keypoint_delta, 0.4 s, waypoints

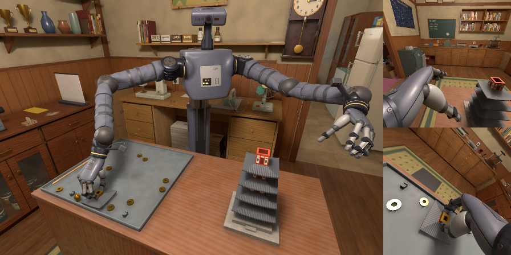R -372 538 563, 0 100 0, -36 0 -93, 22, tips 15 28 124, 24 64 125, 6 65 125, -10 40 65, -21 39 58. L 419 287 490, -67 71 -21, -1 28 96, 96, tips 15 12 123, 21 -106 124, 4 -106 125, -13 -107 122, -28 -104 102. Base. Camera 580, -1 42 91, 100 1 0

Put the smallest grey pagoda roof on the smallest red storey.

R503473500494499485506499514t503520494i499490497m499490496r500500496l500500497 L500500500 B500500500
